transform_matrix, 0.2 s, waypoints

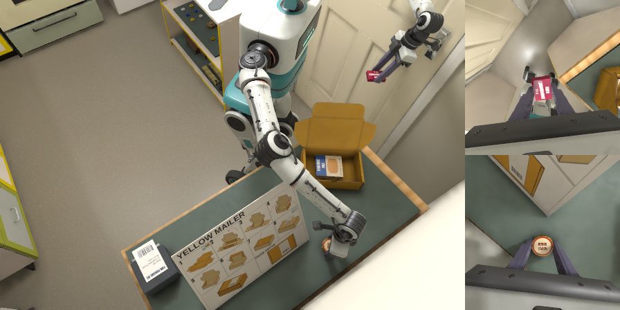R 519 -547 825, 0 0 -100, -16 99 0, 53. L 423 122 992, -28 -13 -95, 43 -91 0, 46. Base. Camera 378 -927 1961, -26 41 -87, 87 48 -3
right matrix: -0.987 -0.159 -0.001 0.519 -0.159 0.987 0.000 -0.547 0.001 0.001 -1.000 0.825; gripper: 0.053
left matrix: 0.861 0.425 -0.279 0.423 0.405 -0.905 -0.129 0.122 -0.307 -0.002 -0.952 0.992; gripper: 0.046
base: 0.000 0.000 0.000

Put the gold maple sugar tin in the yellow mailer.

right matrix: -0.987 -0.160 0.000 0.519 -0.160 0.987 0.001 -0.547 0.000 0.001 -1.000 0.842; gripper: 0.050
left gripper: 0.043
